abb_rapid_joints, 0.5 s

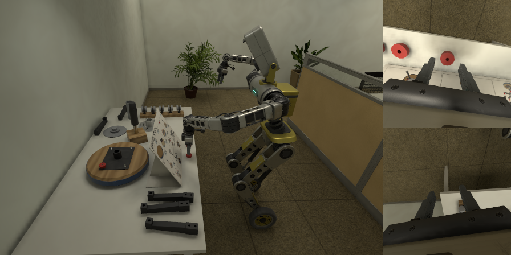R joints 68 123 -65 106 -74 82 156, 231 -570 273, 20 0 -98, -16 99 -3, 52. L joints 83 25 -104 74 89 -72 46, 516 134 58, 0 0 -100, 7 100 0, 52. Torso joints 320. Base. Camera 546 1191 839, -4 -86 -51, -100 4 1
T_ROB_R: MoveAbsJ [68.3,123.5,-64.7,106.3,-73.9,81.8,156.2], vmax, fine, tool0;
T_ROB_R: g_MoveTo 52.3;
T_ROB_L: MoveAbsJ [83.4,25.1,-104.2,74.3,88.7,-72.0,46.4], vmax, fine, tool0;
T_ROB_L: g_MoveTo 51.8;
Set_torso [319.5];
Set_base [0.0,0.0,0.0];

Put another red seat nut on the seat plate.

T_ROB_R: MoveAbsJ [68.3,123.5,-64.9,106.3,-74.0,81.6,156.2], vmax, fine, tool0;
T_ROB_L: MoveAbsJ [79.2,23.0,-106.2,69.8,87.4,-67.5,45.9], vmax, fine, tool0;
Set_torso [320.5];
Set_base [0.1,0.0,0.0];
